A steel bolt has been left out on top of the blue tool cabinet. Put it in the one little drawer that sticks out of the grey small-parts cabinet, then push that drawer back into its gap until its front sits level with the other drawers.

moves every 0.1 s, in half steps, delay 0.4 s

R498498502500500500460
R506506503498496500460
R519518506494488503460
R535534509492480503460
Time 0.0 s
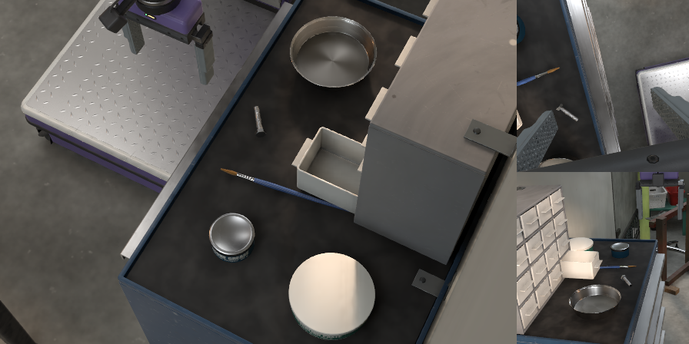C562 R459765435500600500412500548110e375711444

R547550511488472505470
R556558512486468505500
R558558514486466503500
R558558512486466501500e552520499
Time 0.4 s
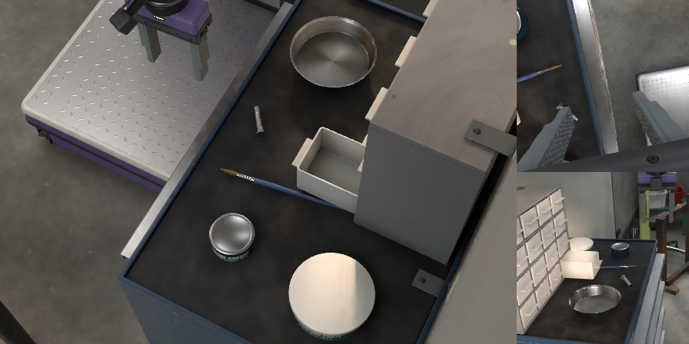C562 R462768436499600498410500543070e378712443

R558560512484466502500e550520501
R558558512484468500500e551524503
R556554512486468499500
R545542509488474499500
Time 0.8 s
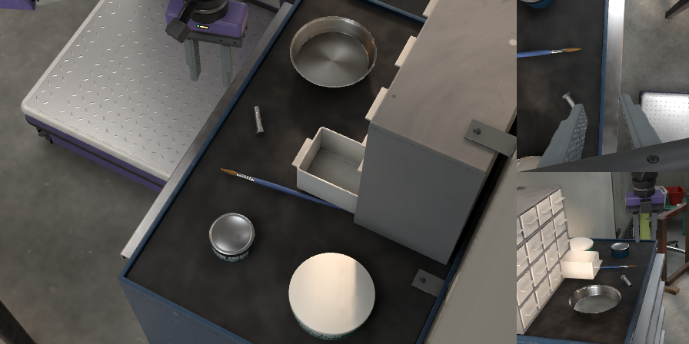C562 R474781438497599488402500520040e390717442

R531530507492482499500
R517514504496490498500
R504504504
hold
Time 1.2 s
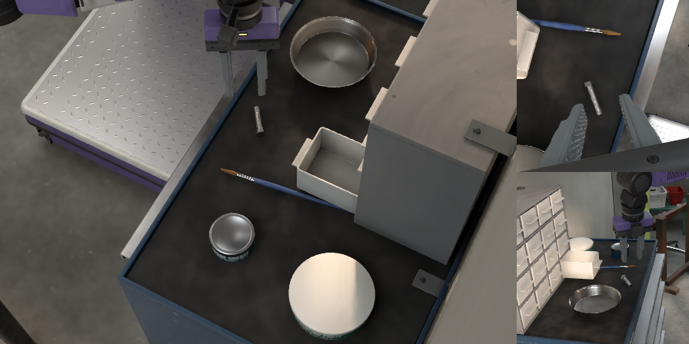C562 R487794440500597477400499496040e401722443

R498496502
hold
hold
hold
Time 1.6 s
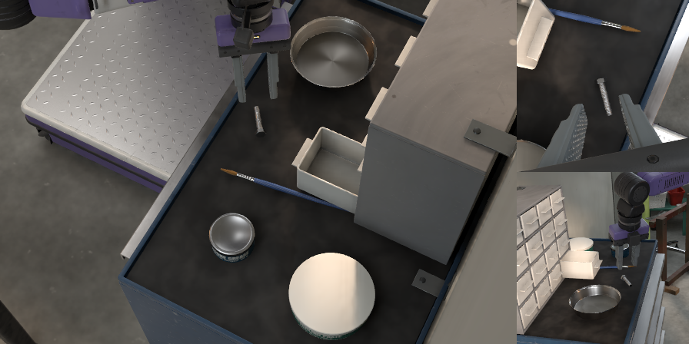C562 R490798441502597474401500489040e405725443

R496494502
R496492502
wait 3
R498514500500498500500e500504500
R498532498500496500500e498514500
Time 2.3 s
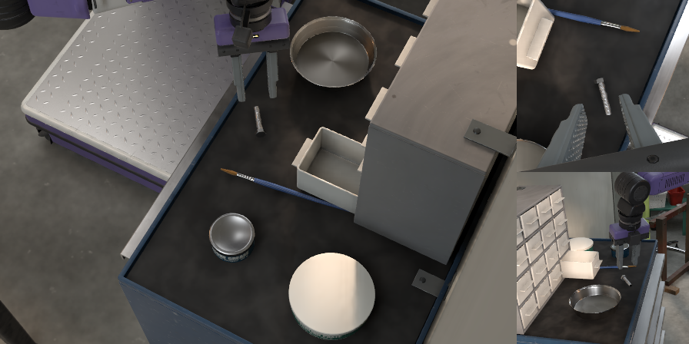C562 R490797441503597474401500489040e404725443

R499546494500496498500e498522500
R499552494
R498546496500498500500
R500532496
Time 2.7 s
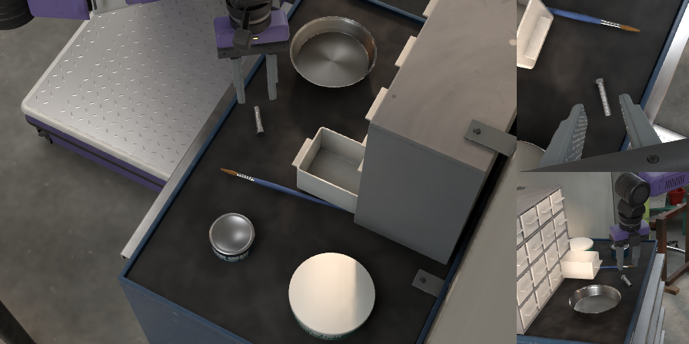C562 R490800440503597474401500488040e404725443

R500522498
R498518500500500500460
R498510500
R500502500
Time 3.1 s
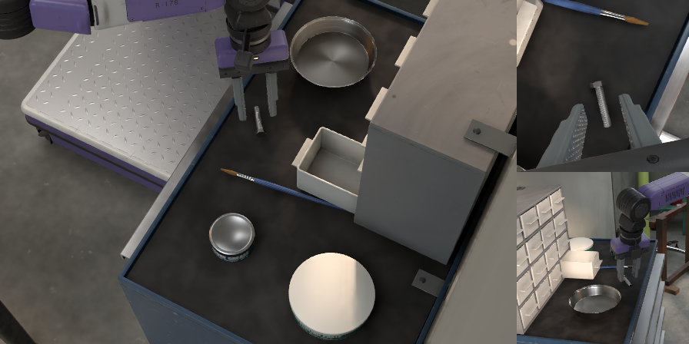C562 R490810439503597475401500487040e404731443

hold
hold
hold
hold
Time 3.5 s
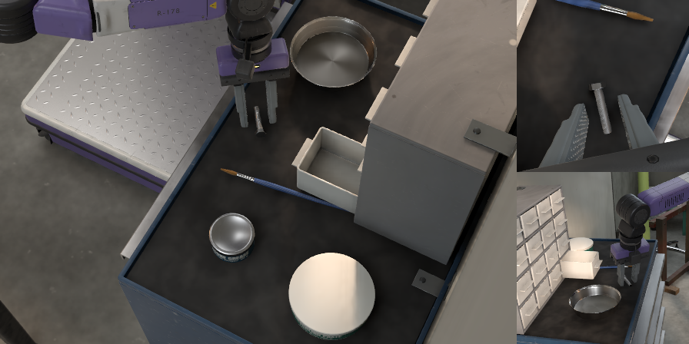C562 R490814439503597475401500486026e404734444

hold
Re496510500
Re492532503
Re493552507
Re493556509
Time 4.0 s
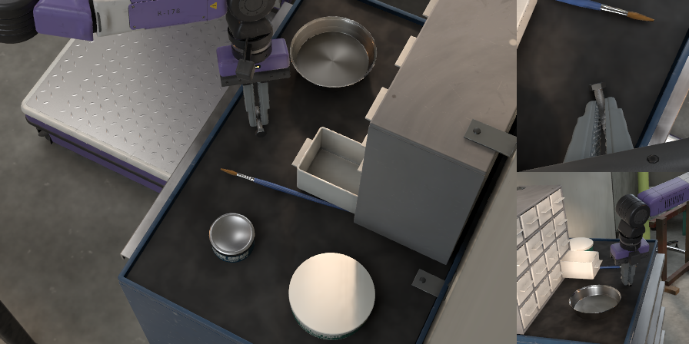C562 R490814438503597475401500486008e404734444

Re495554511
R498490502e497538508
R498472502e498510502
R500448500498494500500
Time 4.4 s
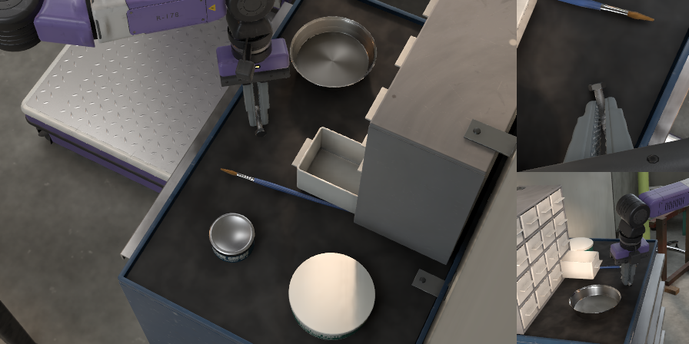C562 R490814439503597475401500486008e403740444

R502424498498480500500
R509412489500466500500
R521416472500456500500e497446490
R536432454500452500500e505450493
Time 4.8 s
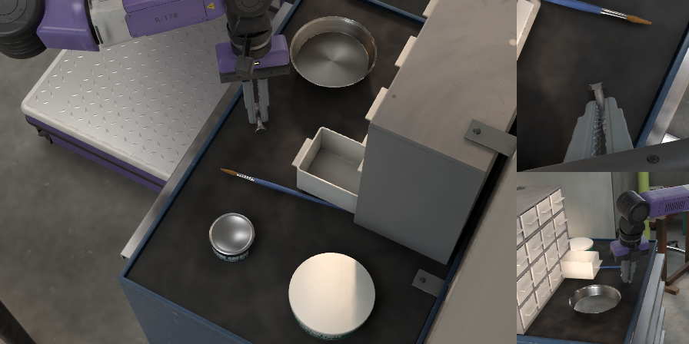C562 R490810438504597475401500486008e403748446

R550460441500452500500e518464498
R562482433500450500500
R570492435498450498500
R572496438498452498500
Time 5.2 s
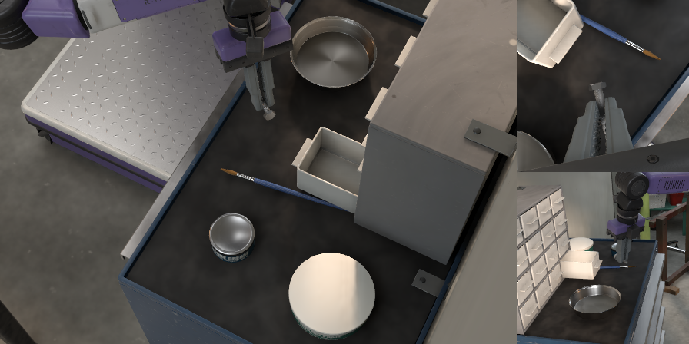C562 R493793434510597476409500460008e402738444

R571498447498454498500
R562498458498460498500
R545498471498472498500e554512521
R526498483498482498500e538514514
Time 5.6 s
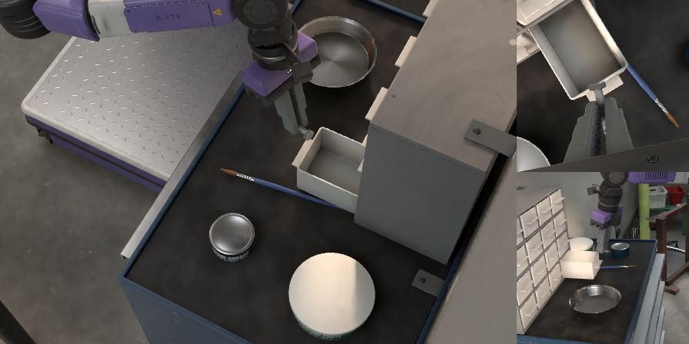C562 R507790419518597482429500429008e409733445

R509500493498492500500e517510508
R502498500
hold
hold
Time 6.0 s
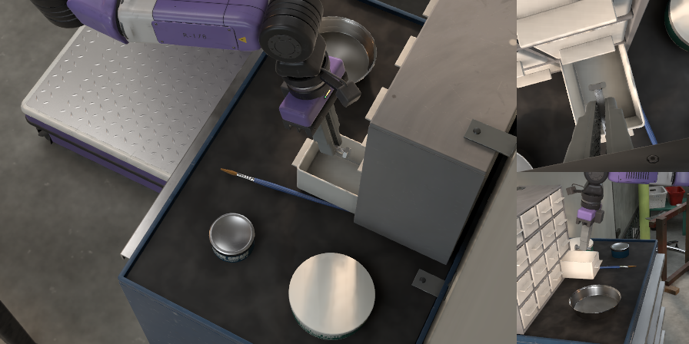C562 R519790411523597488450501413008e423733449

hold
R500518500
R504538498
R506558497
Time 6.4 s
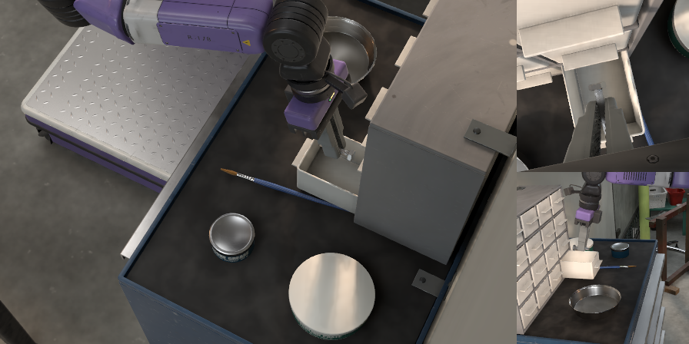C562 R520790410523596487452500412008e425734450

R506568497
R506560499
R504542500
R502526500
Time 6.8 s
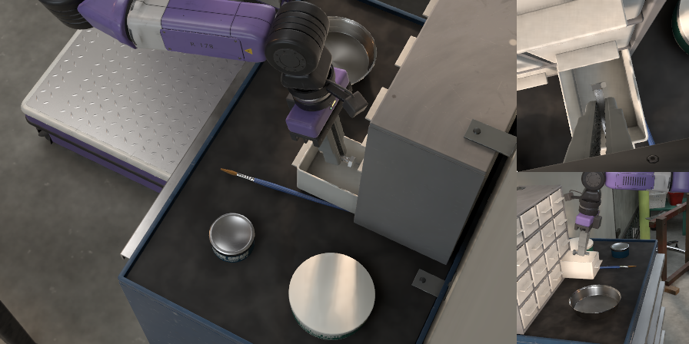C562 R521796409523597487452500412008e426736451

R500520500500500500520
R500508500
R500500502
hold
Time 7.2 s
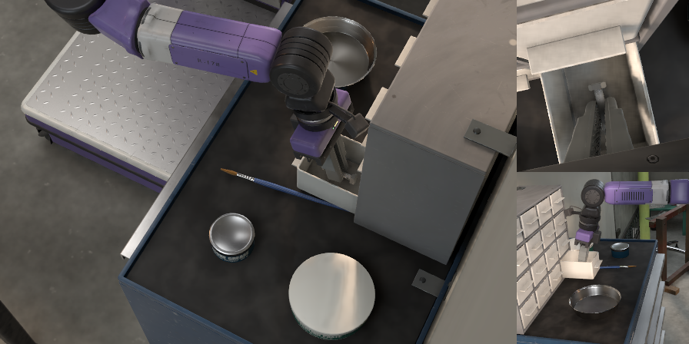C562 R522809409523597487452500412008e429743453

hold
hold
R496474502e495484494
R492448505e489474489
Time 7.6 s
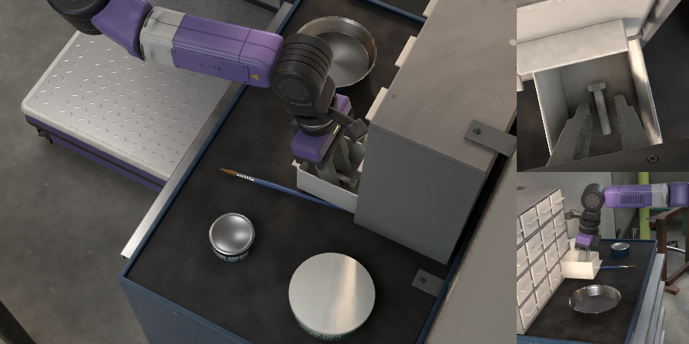C562 R522811409523597487452500412028e429745453

R488422505e482464486
R479414512e472466483
R458428522497502494500e433484471
R435456537495502490500e396508466
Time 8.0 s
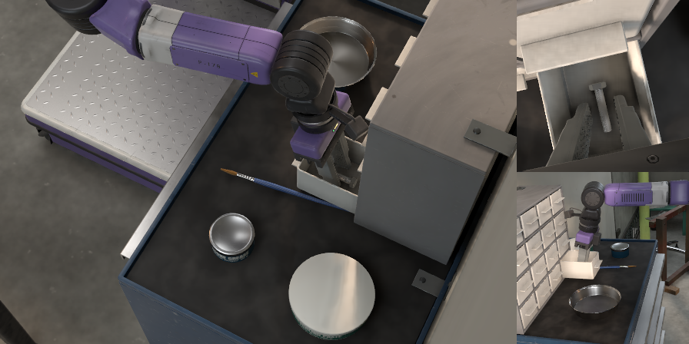C562 R522807409523597487452500412028e429743453

R422486542495500486500
R424508544492498485500
R443534532492500485500
R470554519492500485500
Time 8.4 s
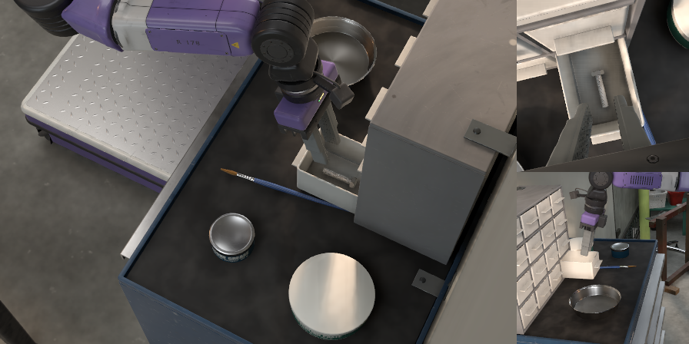C562 R513792414526595485451499413028e413738446

R493562509492500485500e455558515
R506556499495500486500
R519536492497500492500
R531514485498500496500
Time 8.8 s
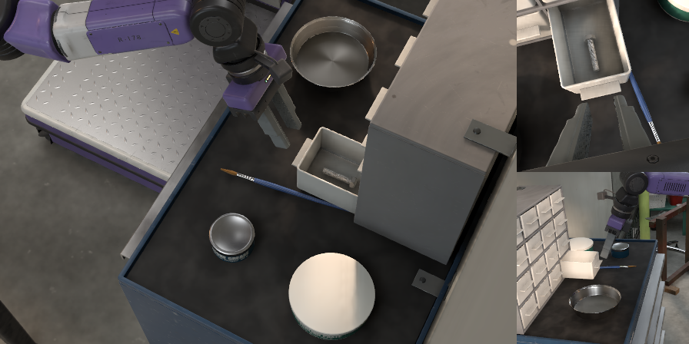C562 R502796420536591479451500413028e396747445

R542500478
R552498473
R561496468e564480502
R565494465e571474503
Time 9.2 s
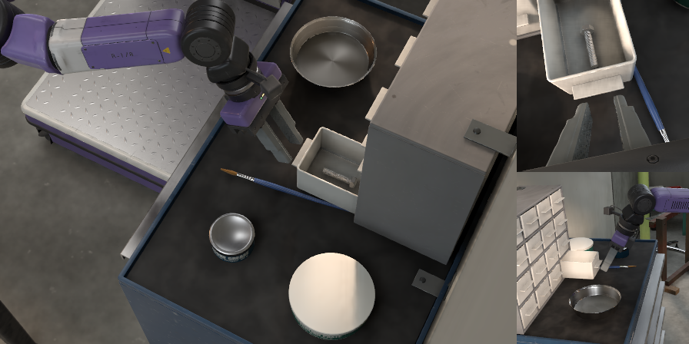C562 R504807419543587476451500413028e390757448

R561494466e569478507
R553496470e563482510
R540496480
R527494487
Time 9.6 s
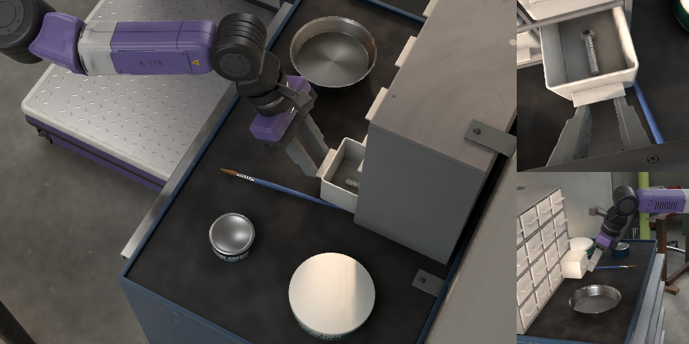C562 R516807412543587476451500413028e402755448

R519494490
R517496490
R512498495
hold
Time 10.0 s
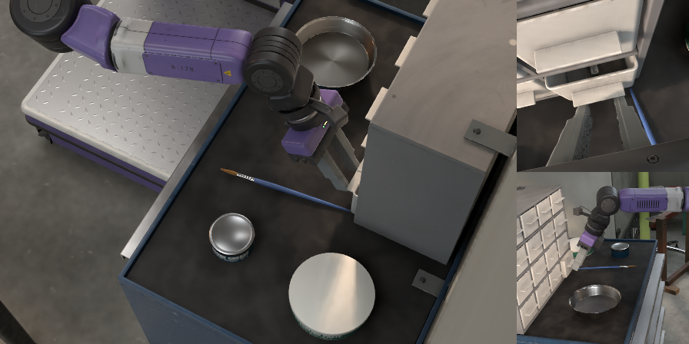C562 R527807406543587476451500413028e416751450

hold
R494484505
R481472512498500498540
R462454522500500498540
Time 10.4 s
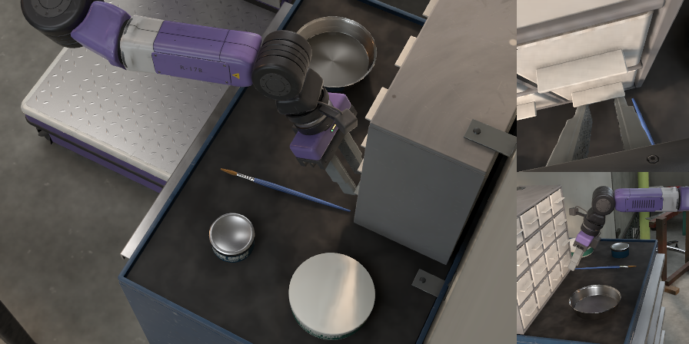C562 R529807405543587476452500412028e420750451

R450444527500500498540
R452440525500500500540e448480481
R460442524500500500540e458476484
R470456519500500500540
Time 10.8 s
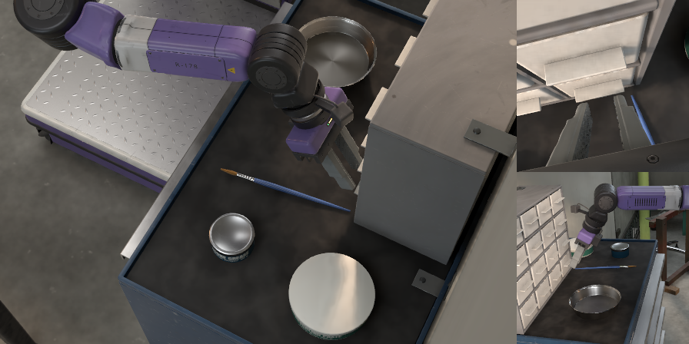C562 R527804406543587476452500412030e418749450

R479472512502500500525
R488486505
hold
hold
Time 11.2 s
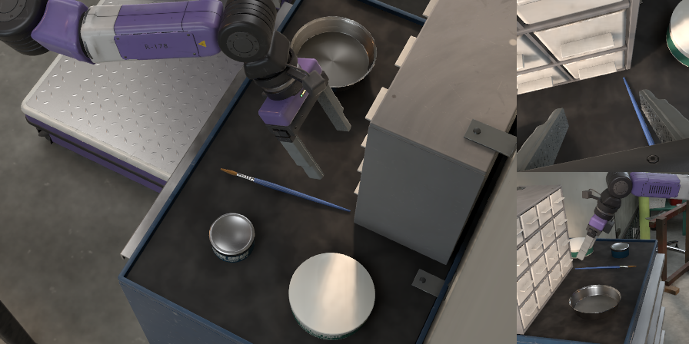C562 R518792411544586475451500413095e406746446

hold
hold
R500496504
R502496504
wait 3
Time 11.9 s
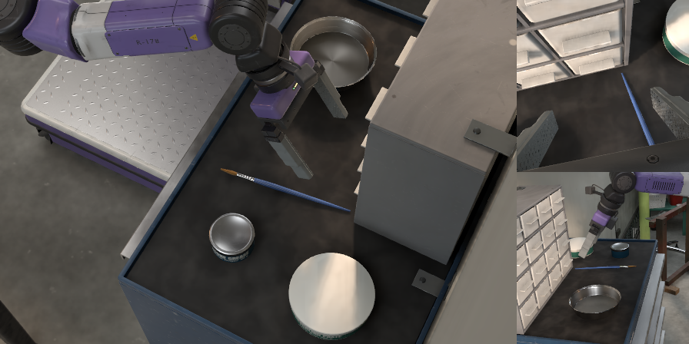C562 R516790412544587476451500413110e403745445

hold
hold
hold
hold
